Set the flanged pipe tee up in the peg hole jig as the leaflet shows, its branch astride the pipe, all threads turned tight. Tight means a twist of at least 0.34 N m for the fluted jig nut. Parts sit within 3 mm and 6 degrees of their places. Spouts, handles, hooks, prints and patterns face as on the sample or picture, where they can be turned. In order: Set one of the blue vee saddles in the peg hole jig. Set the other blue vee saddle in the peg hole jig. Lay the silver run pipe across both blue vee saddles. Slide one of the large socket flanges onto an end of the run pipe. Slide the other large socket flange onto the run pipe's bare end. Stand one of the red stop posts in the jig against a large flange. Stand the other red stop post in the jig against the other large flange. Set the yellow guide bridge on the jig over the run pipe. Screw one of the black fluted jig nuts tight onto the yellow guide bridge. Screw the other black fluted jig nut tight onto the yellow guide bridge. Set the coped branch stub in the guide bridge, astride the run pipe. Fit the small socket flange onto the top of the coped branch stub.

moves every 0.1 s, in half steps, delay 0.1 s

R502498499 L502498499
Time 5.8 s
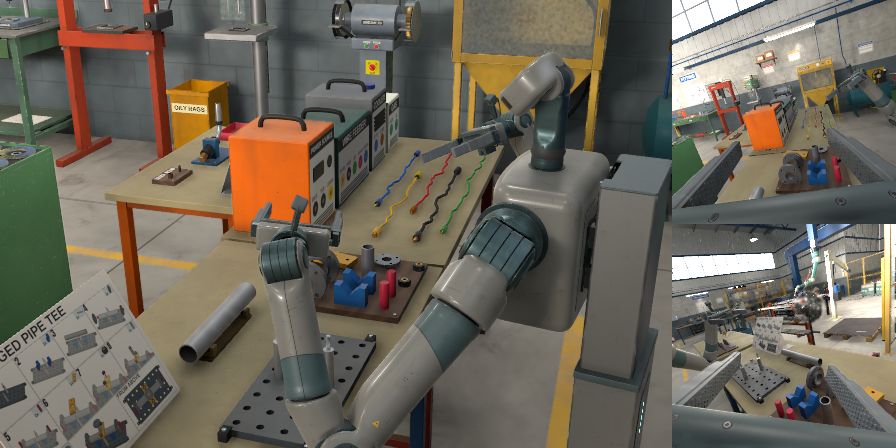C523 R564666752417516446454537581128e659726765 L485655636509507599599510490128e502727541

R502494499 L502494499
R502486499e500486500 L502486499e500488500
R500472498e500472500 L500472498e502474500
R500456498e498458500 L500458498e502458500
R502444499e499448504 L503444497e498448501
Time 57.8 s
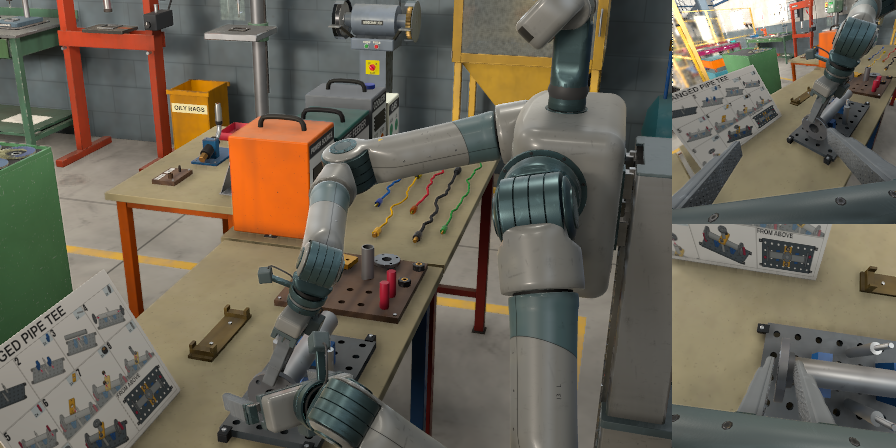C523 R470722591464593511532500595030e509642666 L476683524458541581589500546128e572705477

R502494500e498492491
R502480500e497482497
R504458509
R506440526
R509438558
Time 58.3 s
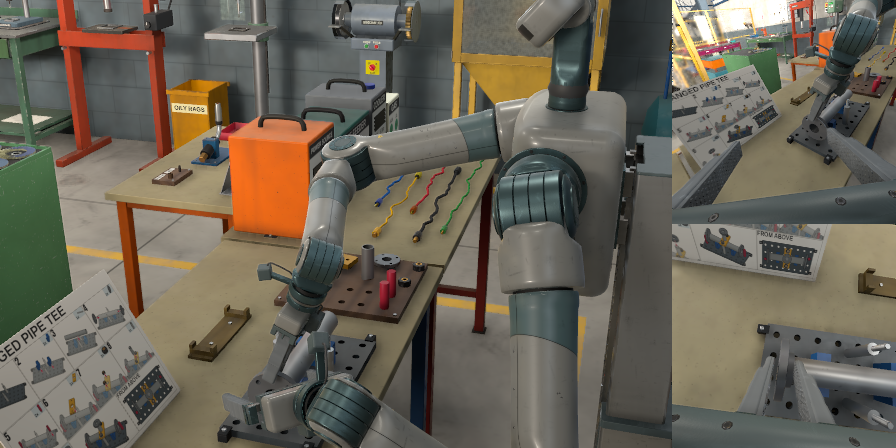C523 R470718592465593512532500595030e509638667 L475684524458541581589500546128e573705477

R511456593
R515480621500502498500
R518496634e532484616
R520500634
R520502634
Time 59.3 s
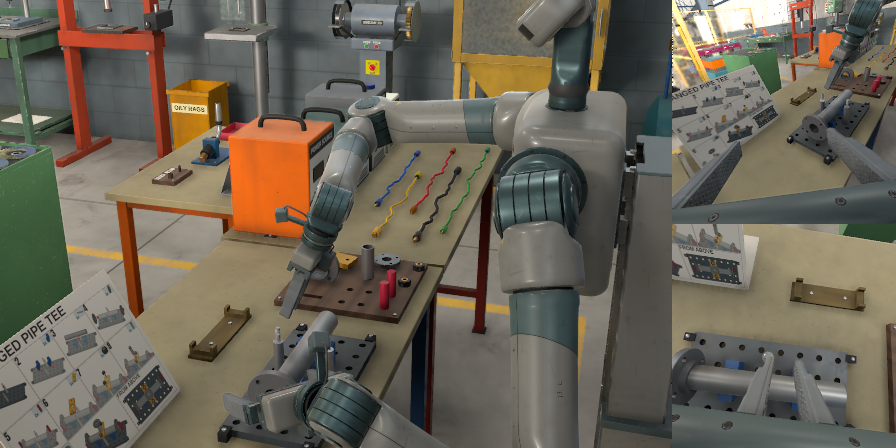C523 R476712644465593512532500595030e528630716 L475684524458541581589500546128e573705477

R518500634
R518500634500500500504e588484590
R520502634e589482583
R520502634e589480574
R520502634500500498500
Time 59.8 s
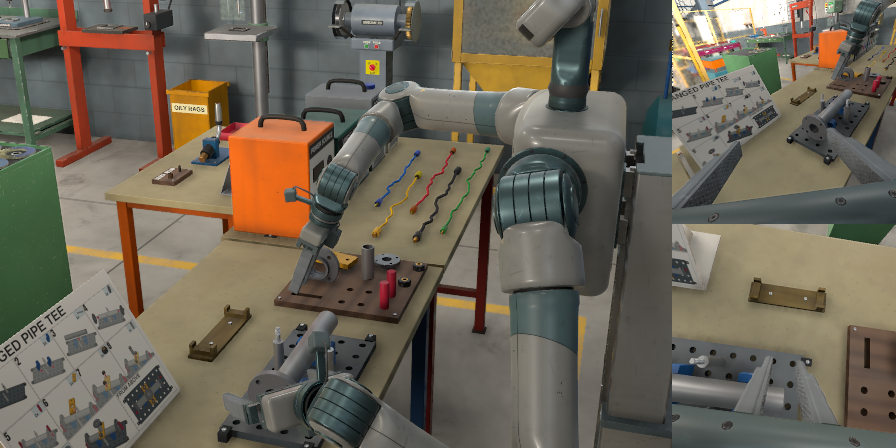C523 R479712673466593512532500595034e548626737 L475684524458541581589500546128e573705477

R518500634
R518500634
R518500634e591488550
R520502634e586486543
R518500634e578486535
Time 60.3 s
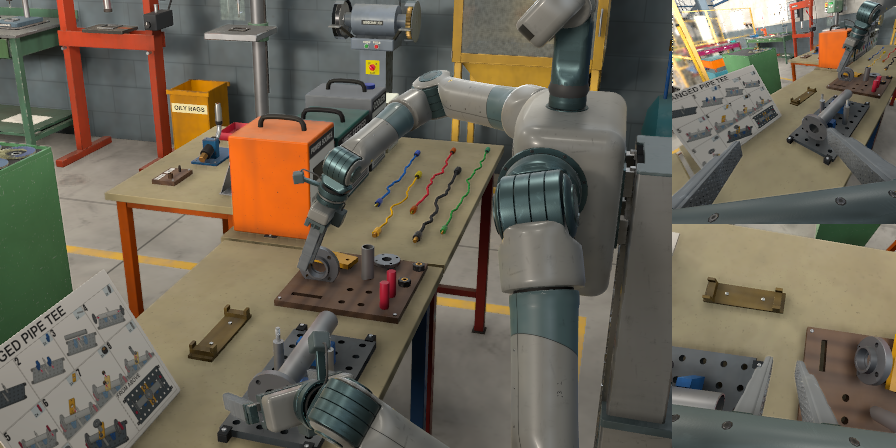C523 R483713703467594511532500595034e568624750 L475684524458541581589500546128e573705477

R518502634e575490530
R518502632500500500500e566492524
R518502632e563490521
R517502627
R517504619
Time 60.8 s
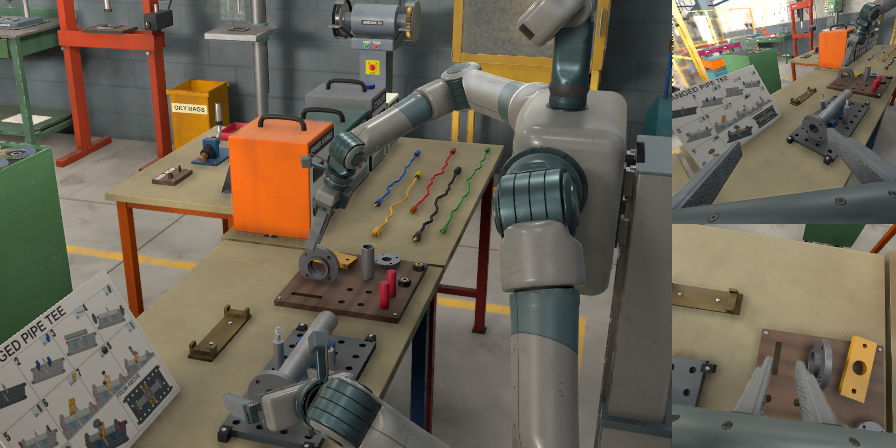C523 R486714729467594511532500595034e581622755 L476684524458541581589500546128e573705477

R515510594
R509520558500500498500
R504520526
hold
R502504500
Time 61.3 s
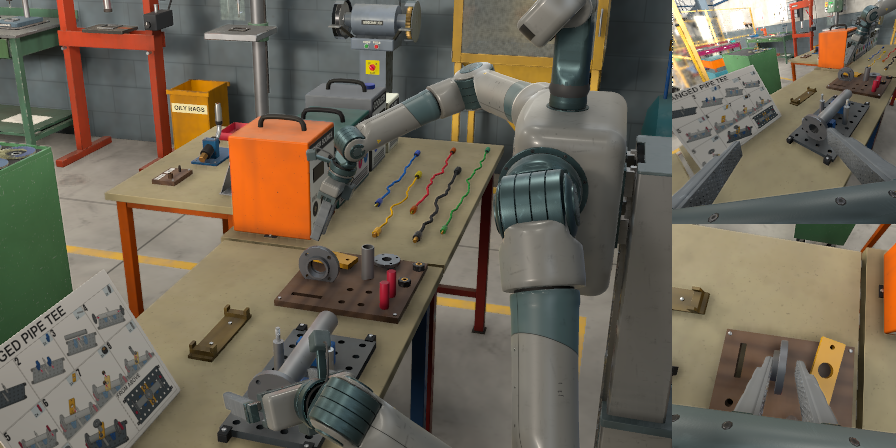C523 R488717748468594511532500595034e588623756 L476683524458541581589500546128e572705477

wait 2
R502498499
hold
R501500496
R501500494
hold
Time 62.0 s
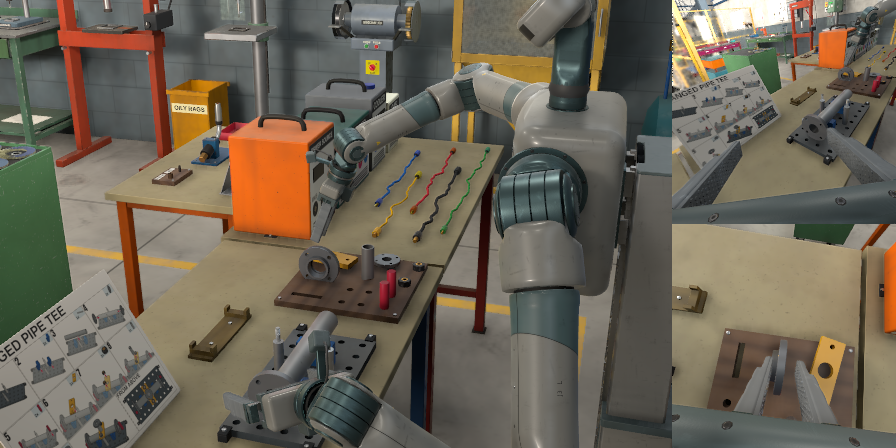C523 R488718748468594511532500595034e588623756 L475683524458541581589500546128e572705477

hold
hold
R500506498
R500516498500500502500
R500534498
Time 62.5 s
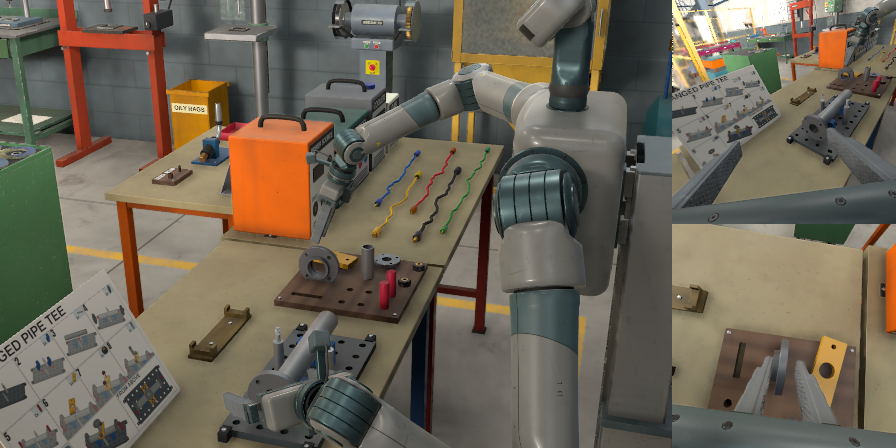C523 R488719748468594511532500595034e587623756 L476683524458541581589500546128e572705477

R500544500
R502544500
R500532500
R502518499
hold
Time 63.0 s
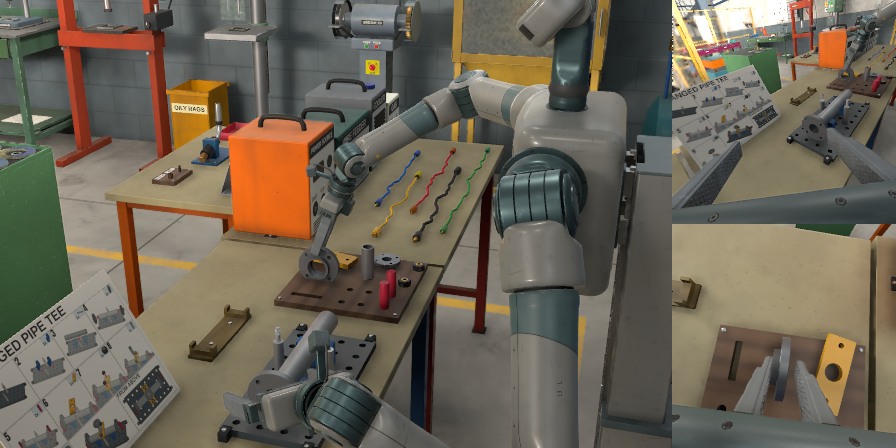C523 R488728748467594511532500595034e585627755 L475683524458541581589500546128e572705477

hold
hold
R502498499500500500466
hold
hold
hold
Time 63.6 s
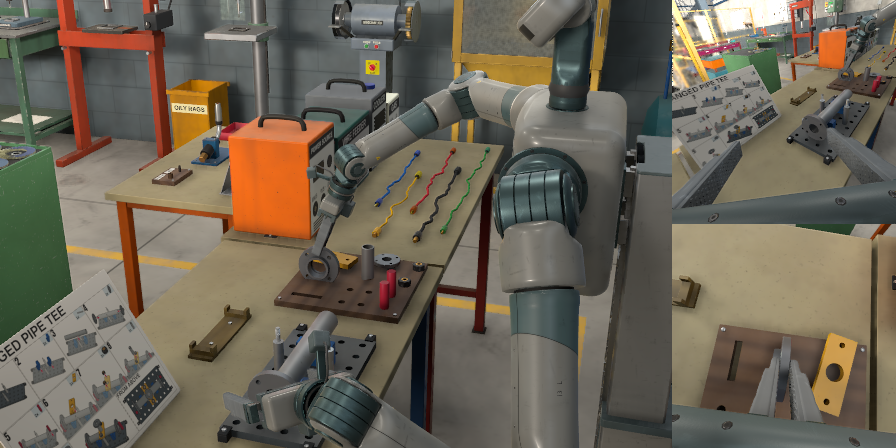C523 R488728748467594511532500595013e585628755 L476683524458541581589500546128e572705477

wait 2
R502484499
R501468496
R502442482e507474504
R504424458e507468504
R511430418e500472502
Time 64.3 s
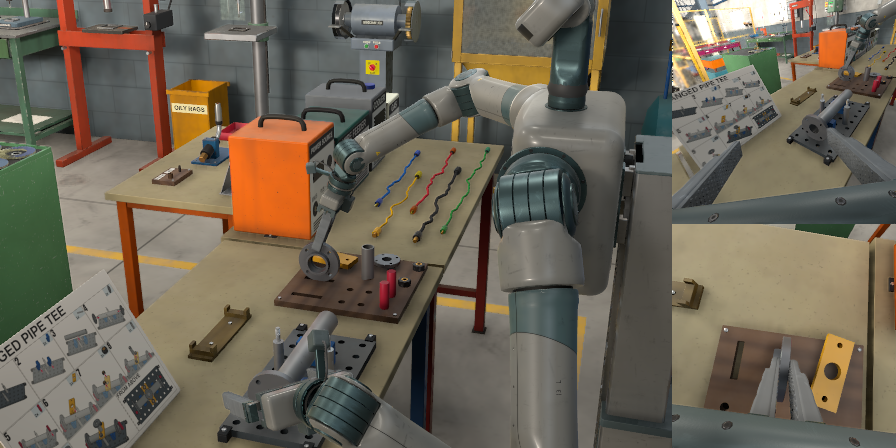C523 R488722745468594511532500595014e587624756 L475683525458541581589500546128e573705477

R514454388e482490496
R516476370e471498493
R516488364e460506488
R516492362e448508484
R520492363e443512480
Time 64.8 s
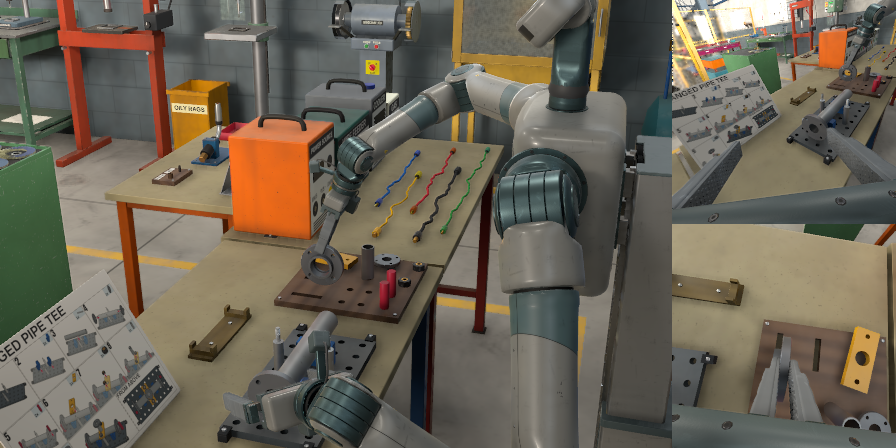C523 R491716719467594512532499595014e581624754 L475683524458541581589500546128e572705477

R520492363e432514474
R520492363e425520468
R518492362e416516462
R517492364e412522455
R516494372e413522451
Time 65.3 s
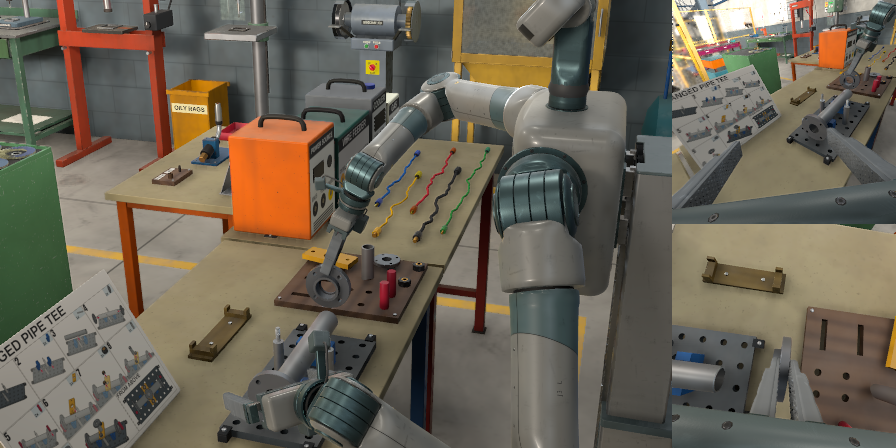C523 R495716691467594512532499595014e568627749 L475684524458541581589500546128e573705477

R516500387e420528448
R512510421e443522462
R508516457e469520476
R506514485e488514489
Re497510495
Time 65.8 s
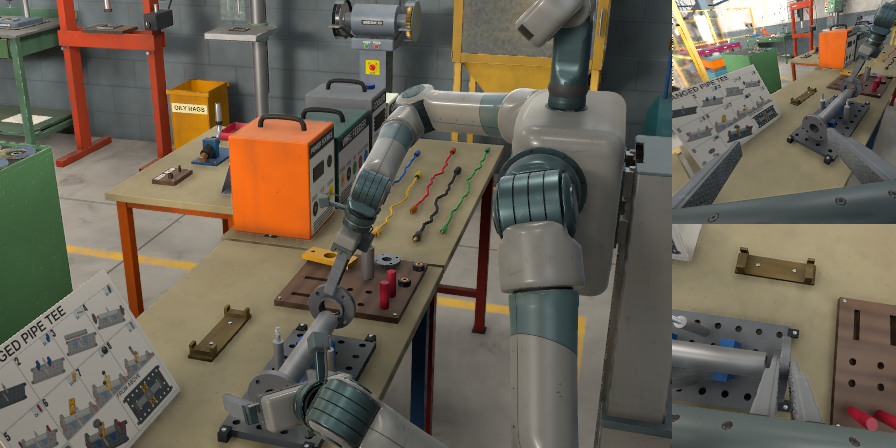C523 R497718672467594511532500595014e553632740 L475684524458541581589500546128e573705477

hold
hold
hold
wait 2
R503494503
hold
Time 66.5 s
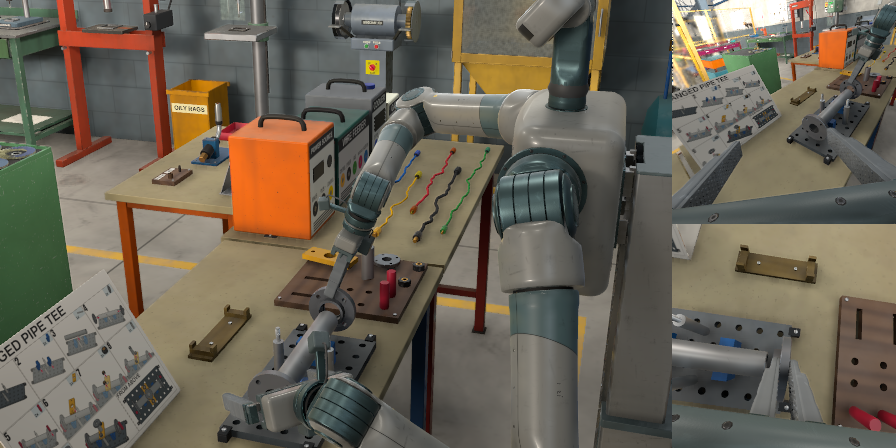C523 R497719672467594511532500595014e553633739 L475684524458541581589500546128e573705477

R503492503
hold
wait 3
R502498499
R503502495
R502504492
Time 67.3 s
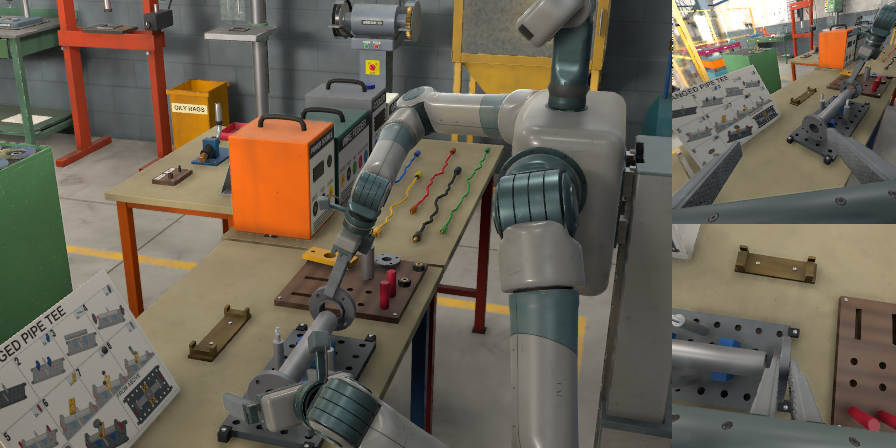C523 R497719673467594511532500595014e553633740 L475684524458541581589500546128e573705477

R502504492
R500504492
R502506492e490502491
R500502492
R500498490
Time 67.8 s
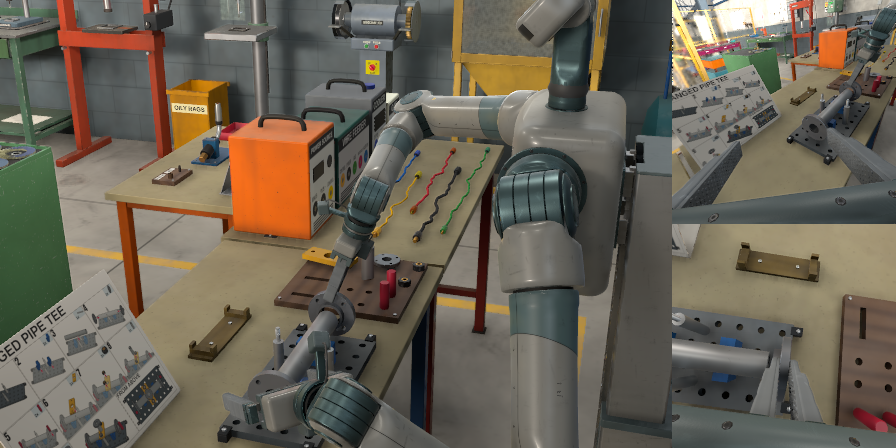C523 R497722671467594511532500595014e551635738 L475684524458541581589500546128e573705477

R499494487500500502500
R499494485
R499494487
R499494487
R499494487
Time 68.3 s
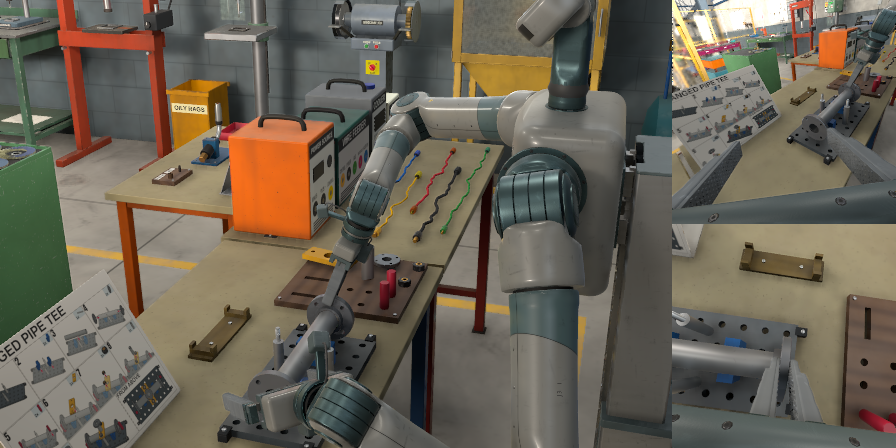C523 R496722668467594511532500595014e549636736 L475684524458541581589500546128e573705477

R499494485
R499494485
R499494485
R499494487
R500494490
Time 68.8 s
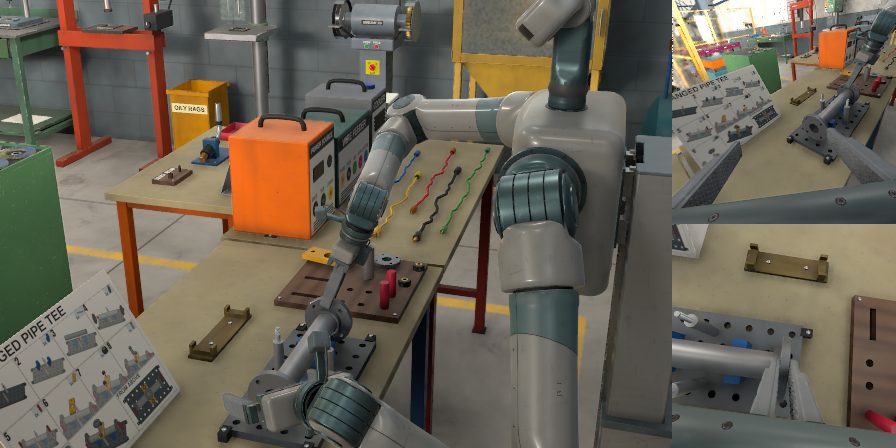C523 R495722665467594511532500595014e546637734 L475684524458541581589500546128e573705477

R501494494
hold
hold
R500498498500500500516
hold
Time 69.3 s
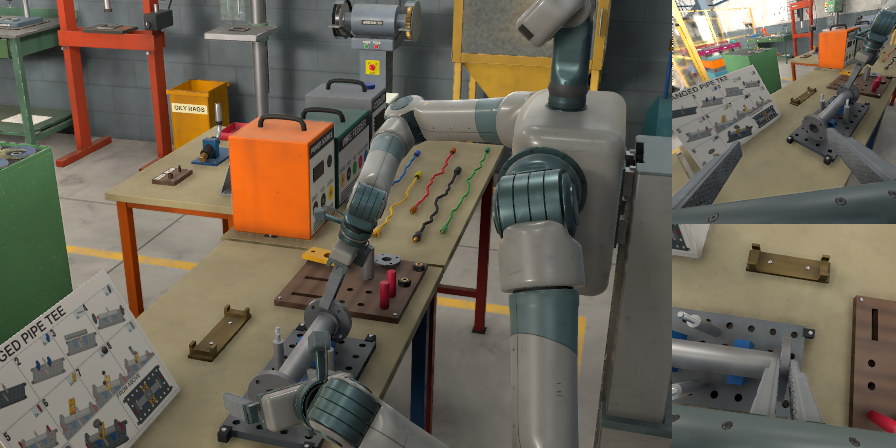C523 R495722664467594511532500595014e546637733 L475684524458541581589500546128e573705477

hold
hold
R504494501
R504482501
R509462506500496500500e504466511
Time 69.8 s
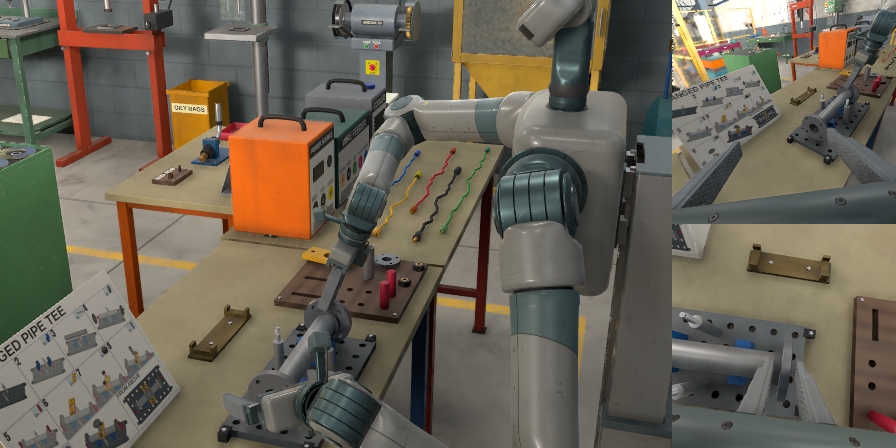C523 R494721664467594511532500595030e545637733 L475684524458541581589500546128e573705477

R516440518499490496500e517450523
R531436534500482490500e536438539
R545452554499472485500e563444554
R556476567500464484500e579454558
R563496574500460482500e586464555
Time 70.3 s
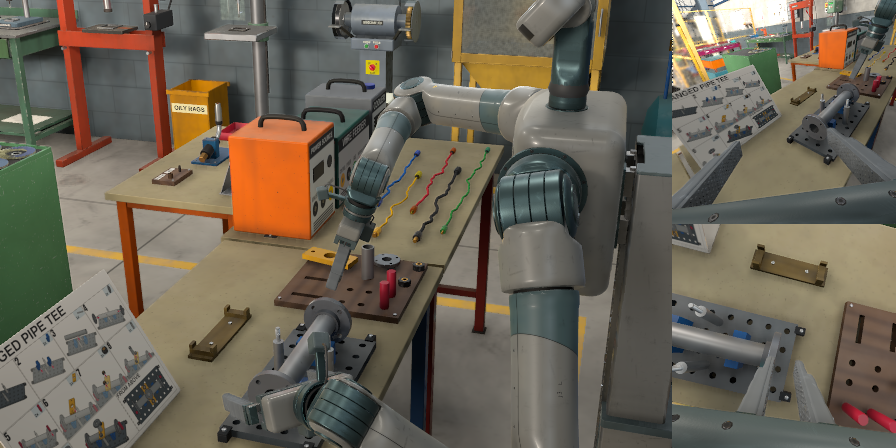C523 R501711672472596507517498599030e555625742 L475684524458541581589500546128e573705477

R565508575501460480514
R565512575501460480500
R565516575501460480500
R564516577502460482500
R565520575502460482500e570484527
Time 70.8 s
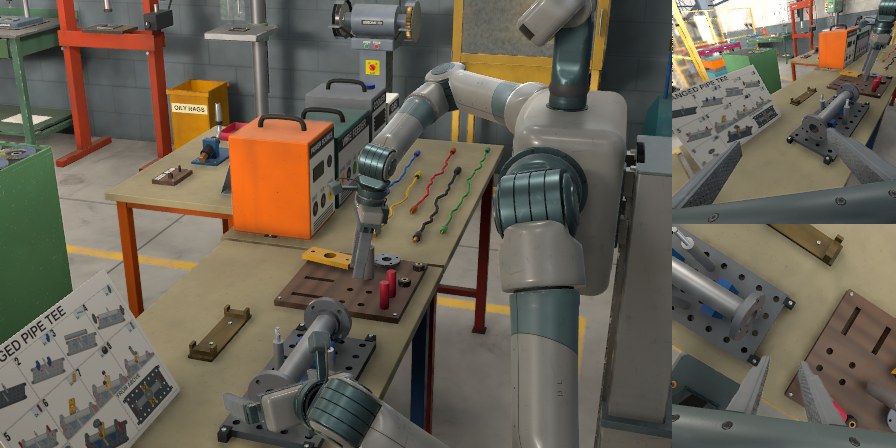C523 R515714689486599501485497599044e574621752 L475684524458541581589500546128e573705477

R564522577502460482500e565488521
R561528572502462482500
R554540566502464482500
R542546549501472486500
R526544529
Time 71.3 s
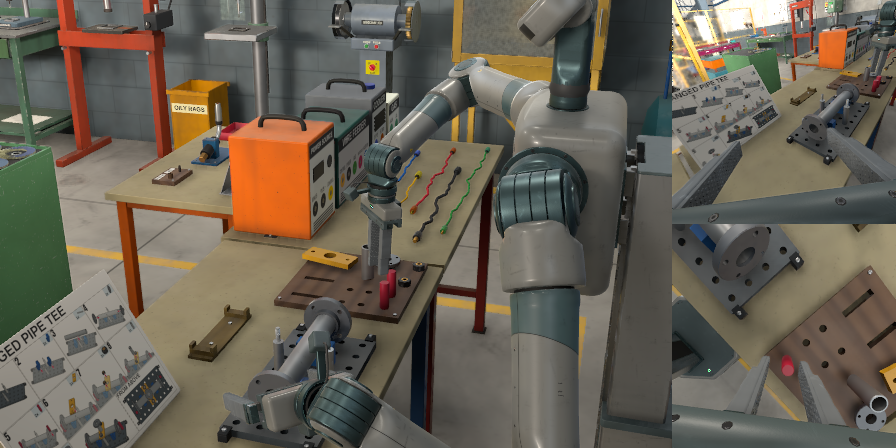C523 R527721704499600500458500591044e586620756 L476683524458541581589500546128e573705477

R514530511
R505514503500498500500
R502504500
hold
hold
hold
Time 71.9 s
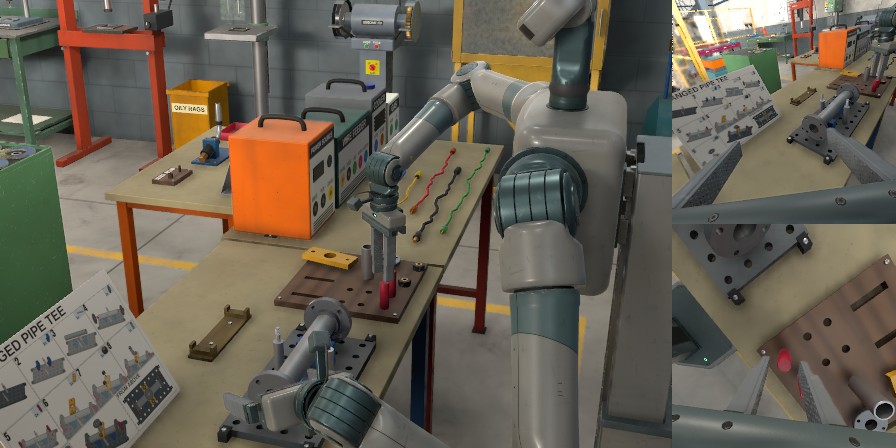C523 R528726706500600500455500589044e587622756 L475683524458541581589500546128e572705477

hold
R500498498
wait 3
R502510500
R503524503
R503544503
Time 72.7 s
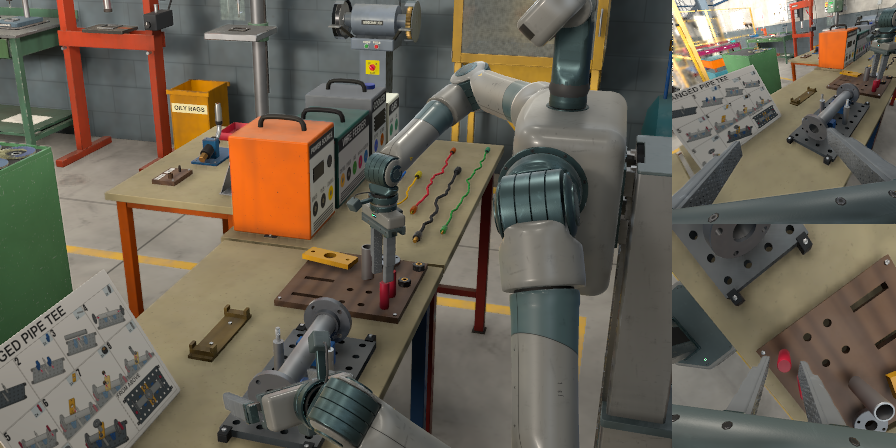C523 R528727706500600500455500589044e586623756 L476683524458541581589500546128e573705477

R503556503502500500500e481522493
R504554501
R502542499
R502524500
hold
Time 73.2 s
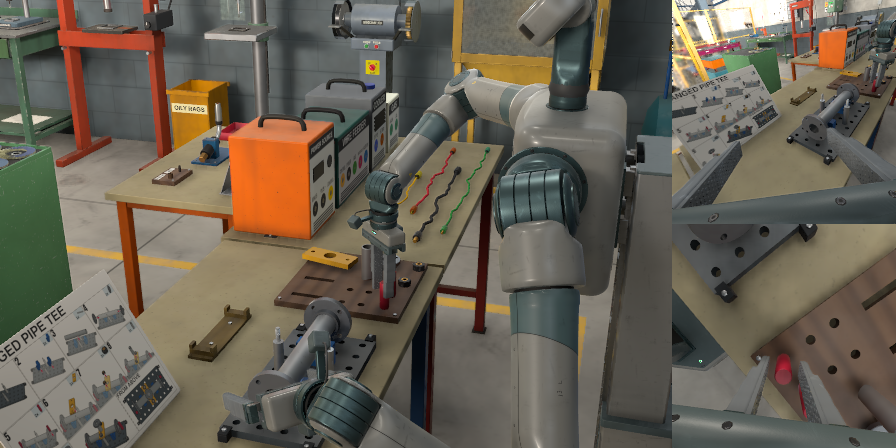C523 R528738706500600500455500589044e583628755 L475684524458541581589500546128e573705477

hold
R502498499
R502498499500500500460
R500498498500500500460
R500498498500500500460
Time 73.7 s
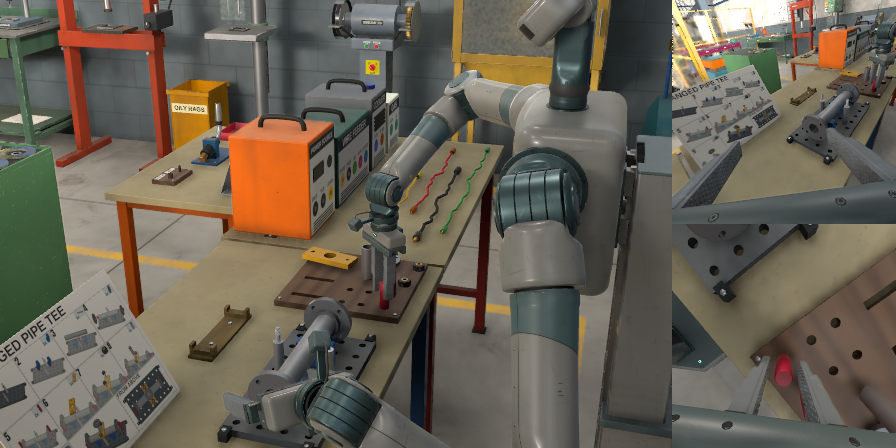C523 R528738706500600500455500589026e583628755 L476683524458541581589500546128e573705477

R500498498500500500490
R502498500500500500490
R502498500500500500490
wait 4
R502486500
R502468500
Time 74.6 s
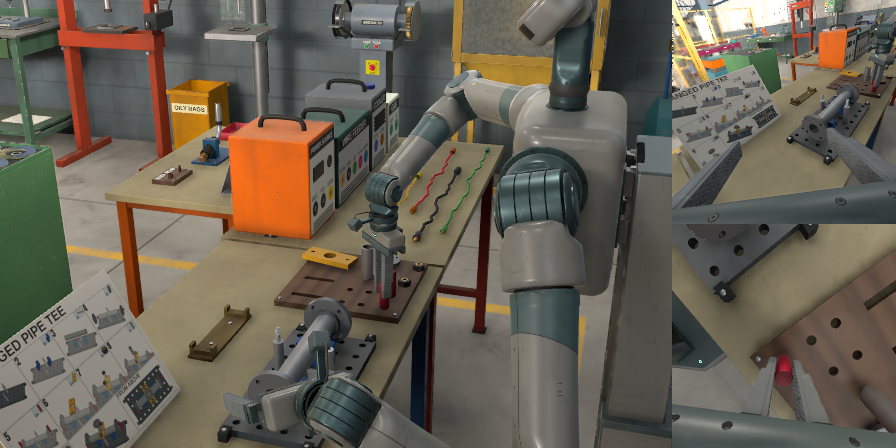C523 R528738706500600500455500589023e583628755 L475684524458541581589500546128e573705477

R500436498
R499410496
R492388482500496500500e505446505
R486386462500494500500
R473402432500488500500
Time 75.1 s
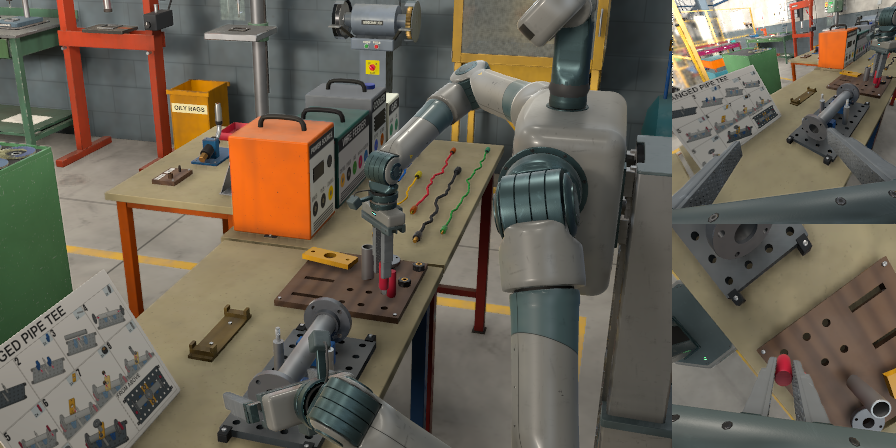C523 R527719704500600500454500589023e586619756 L476683524458541581589500546128e573705477

R460426406500484500500
R452450388500480500500e384476458
R448462381500478500500e375482448
R449470377500478500500e373486439
R451472377498478500500e378490432
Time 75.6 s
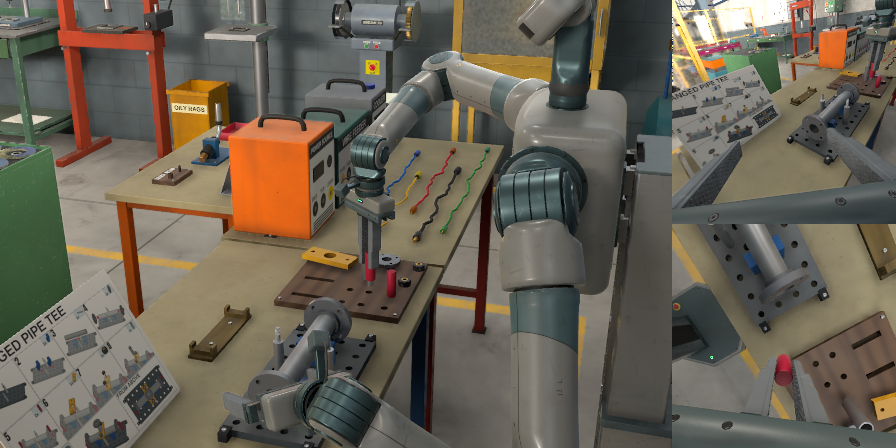C523 R517708680500600501441499581023e562614747 L475684524458541581589500546128e573705477

R450470379498478500500e382484425
R450470379500478500500e387486420
R450472379500478502500e392486411
R450474379500478502500e399488406
R448470379498478501500e409486407
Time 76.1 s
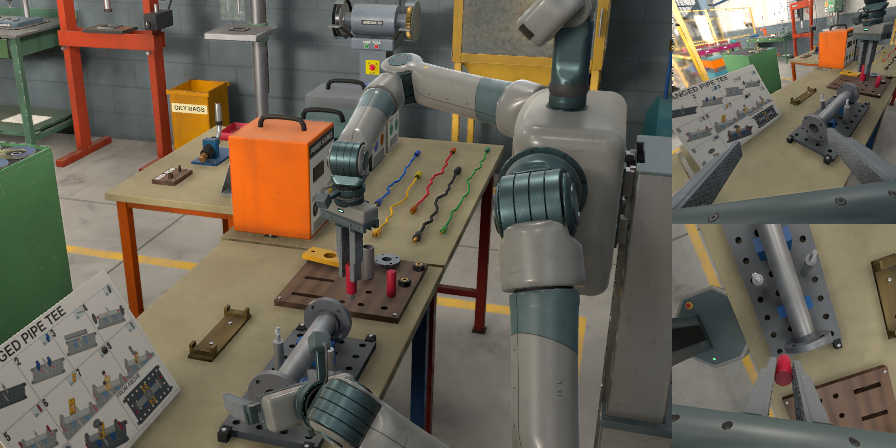C523 R505702654500600501429500570023e537611728 L475684524458541581589500546128e573705477

R450470381498478500500e413486397
R450472381500480502500
R450472381500480502500
R452472380500478502500
R450470381498478501500
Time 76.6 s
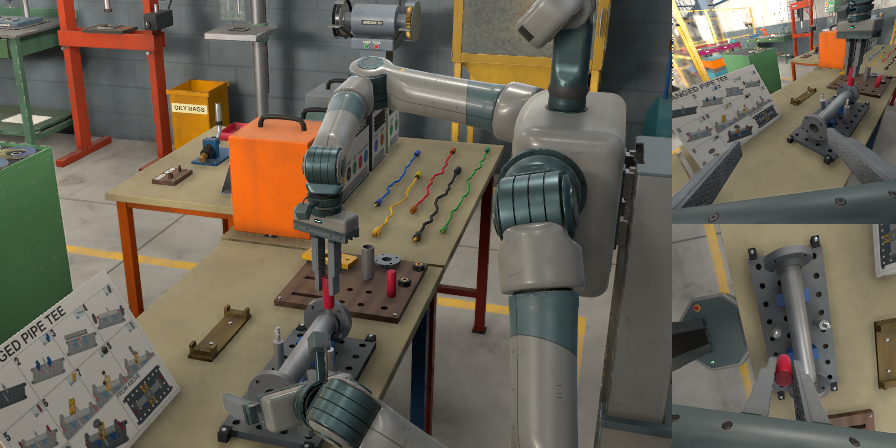C523 R494696627500600501418500557023e519608705 L475684524458541581589500546128e572705477

R452472382500478500500
R450472381500478502500
R450478379500478502500e458496381
R450488381498478501500e463500376
R453510384500480502500e469520378
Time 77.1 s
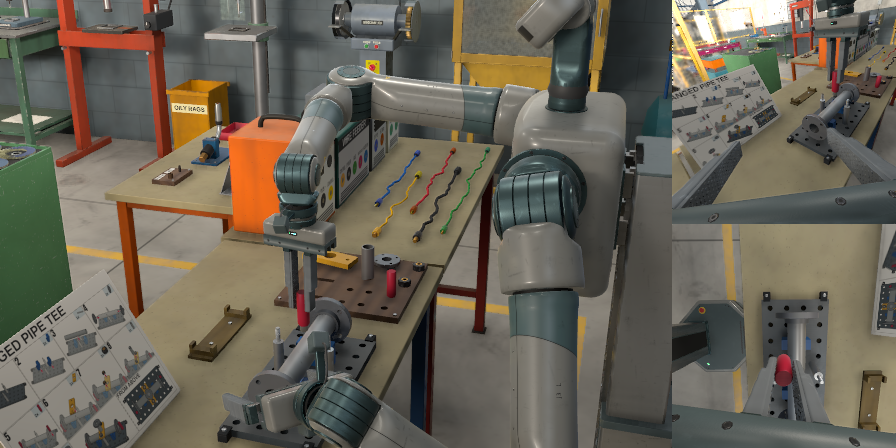C523 R482692600501600501410500543023e509608678 L475684524458541581589500546128e572705477

R455534393500480502500e476536383
R463568411500484502500
R472594436500488502500
R485616466
R495624486
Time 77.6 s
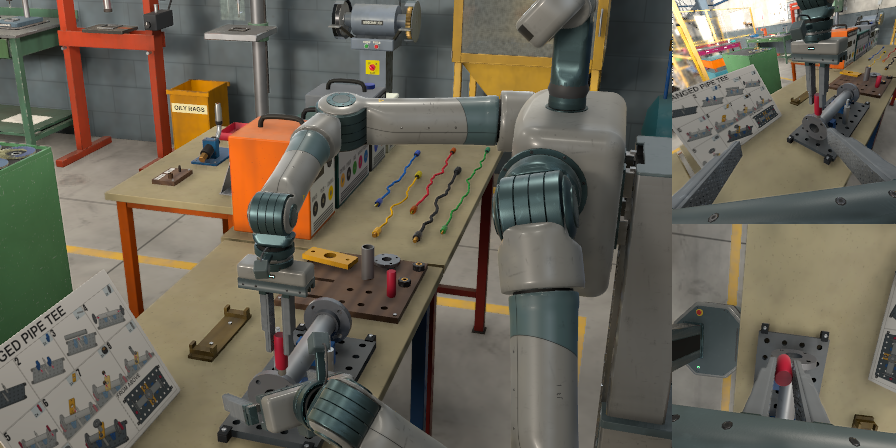C523 R474707581501600501405500532023e506619657 L475684524458541581589500546128e573705477

R500622500
R503612505
R503586505
R503556503
R504526501
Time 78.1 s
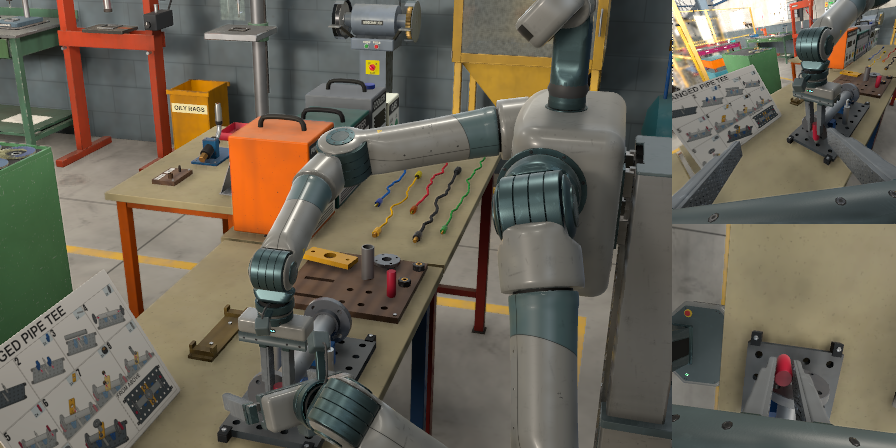C523 R474729580500600501405500532023e507633654 L475684524458541581589500546128e573705477

hold
hold
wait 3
R503496503
R503496505
hold
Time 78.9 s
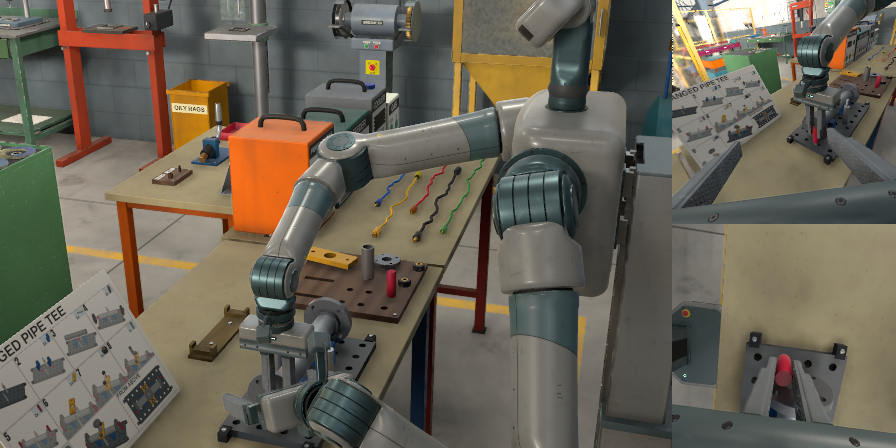C523 R474731580500600501405500532023e507635653 L475684524458541581589500546128e573705477

hold
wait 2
R503500503
R505502505498498500500
R506504510
R506504510
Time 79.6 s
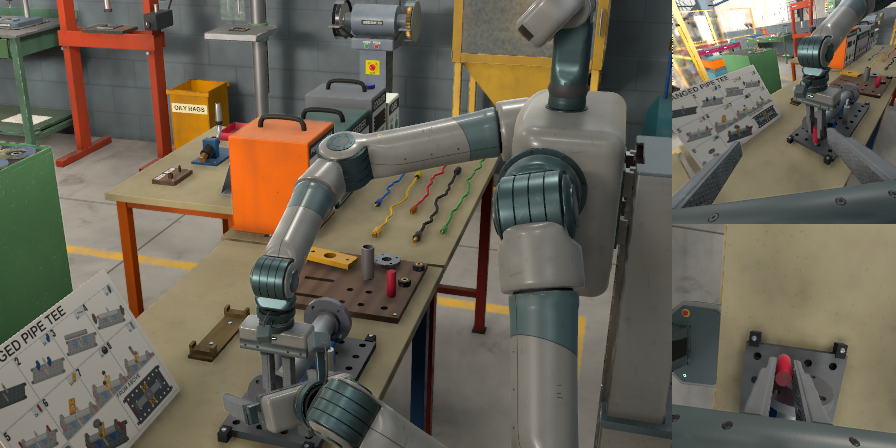C523 R474732581500600500405500532023e507636655 L475684524458541581589500546128e573705477

R506504510
R506506510
R504508507
R505508505
R503508503
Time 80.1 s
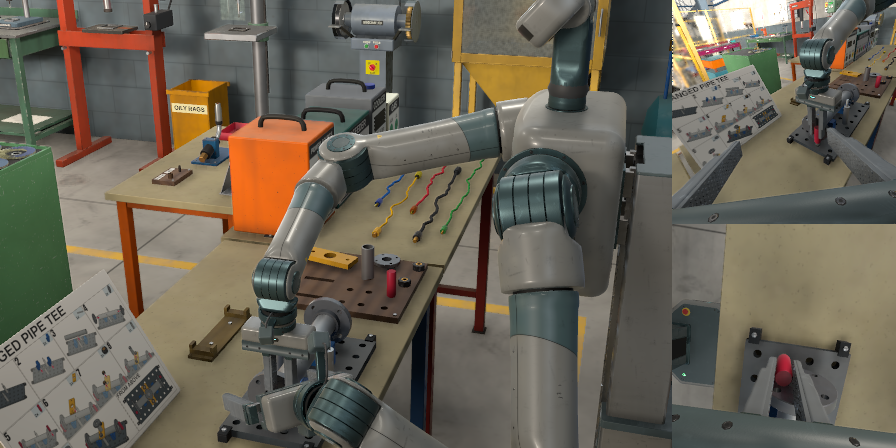C523 R475734583500600500405500531023e507637656 L475684524458541581589500546128e573705477

R503508503
R504510501
R504510501
R502508500
R502506500
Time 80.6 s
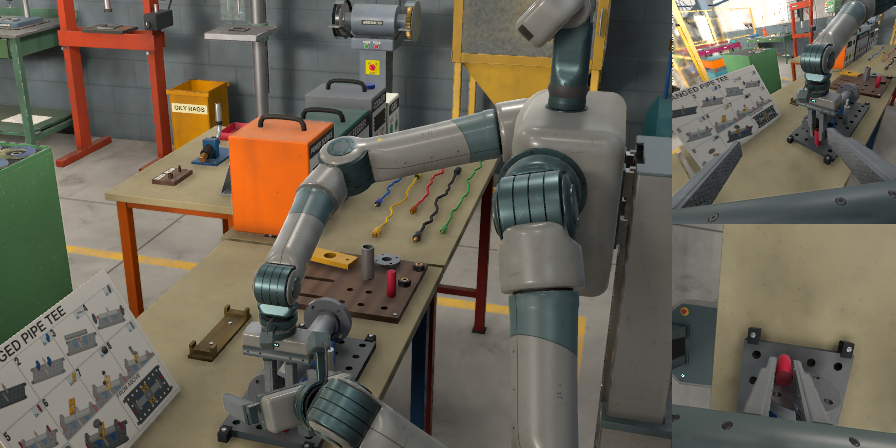C523 R475737583500600500405500531023e508638656 L475684524458541581589500546128e573705477

hold
hold
hold
R502500500500500502512
hold
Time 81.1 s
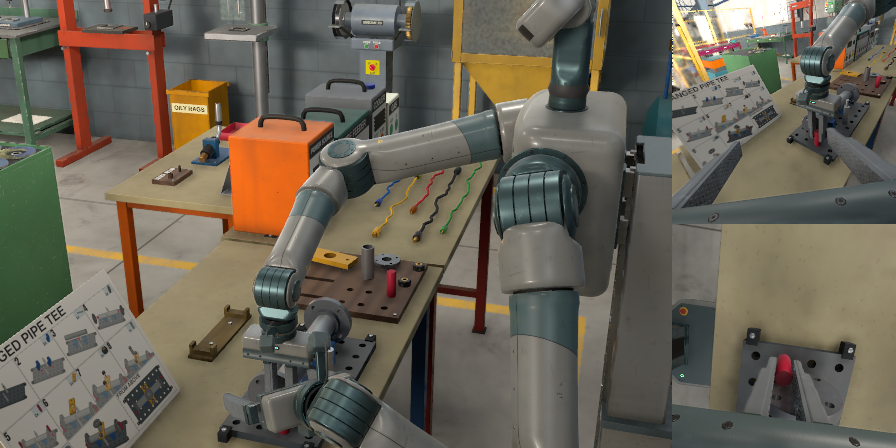C523 R475738583500600500405500531024e508639655 L475684524458541581589500546128e573705477

hold
R503498503
R503492503
R503478503
R502452500
R502422500
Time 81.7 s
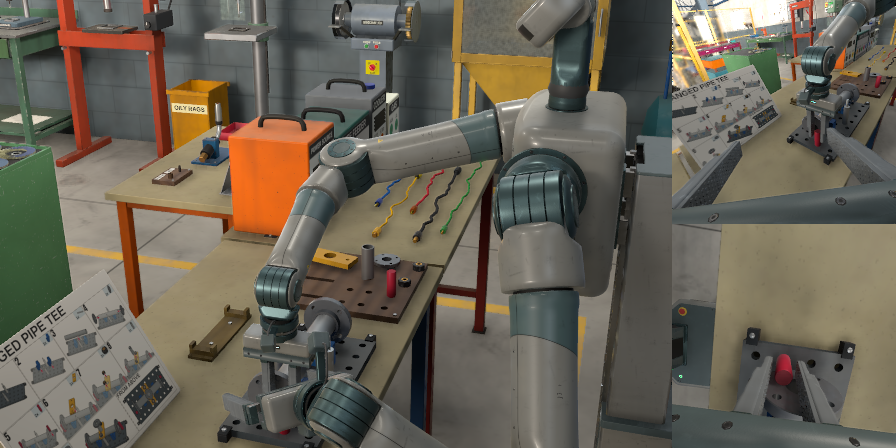C523 R475736583499600500405500531035e507637656 L475684524458541581589500546128e573705477

R504398507500502500500
R510382517500504500500
R519390540498508501500
R534414572497516503500
R546448603495522505500
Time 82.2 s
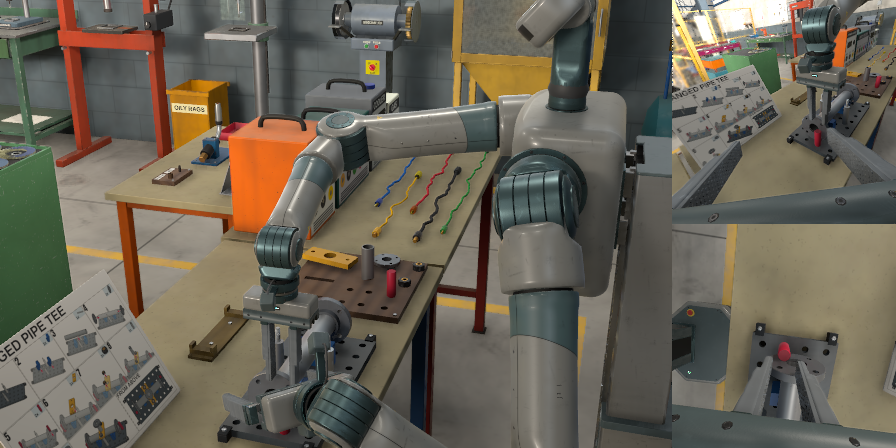C523 R476716585499600499406499533035e506625662 L475684524458541581589500546128e573705477

R555474618495524505500e528466628
R558494622495526505500
R558502622495526505500
R558506622495526503500
R558506622495526503500
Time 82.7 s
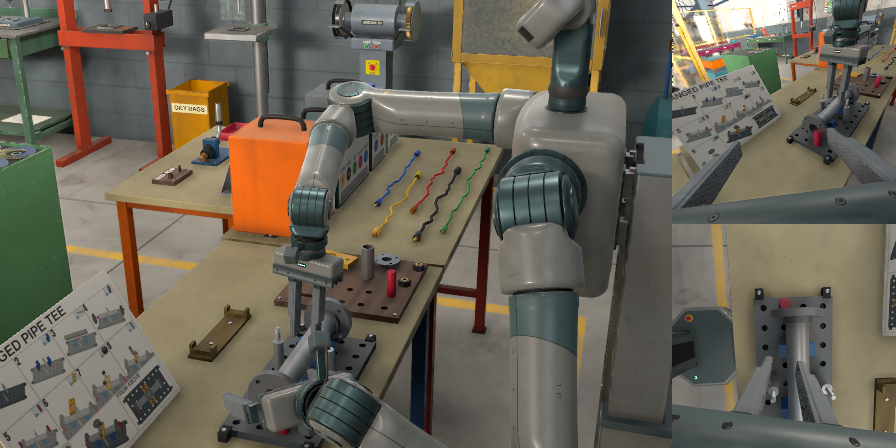C523 R488710612493600496414496552035e515618697 L475684524458541581589500546128e572705477

R558508622495526505500
R558508622495526505500e578502621
R558508622495526505500e588504617
R556508622495526505500e595506611
R558508622495526505509e606506609
